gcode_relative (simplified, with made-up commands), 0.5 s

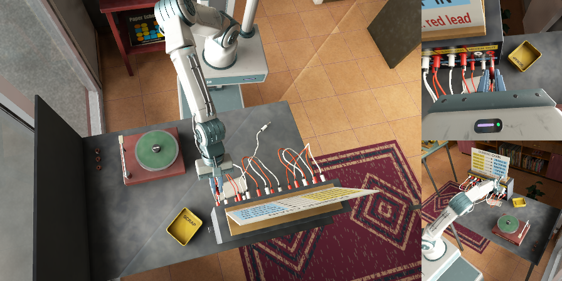R 708 -108 146, 57 7 -82, 11 -99 -1, 11. Camera 882 -194 1020, -37 9 -93, 12 99 5

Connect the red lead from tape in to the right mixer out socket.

G91 G1 X19.8 Y3.1 Z-0.9 A0.0 B0.0 C0.0 S0.0
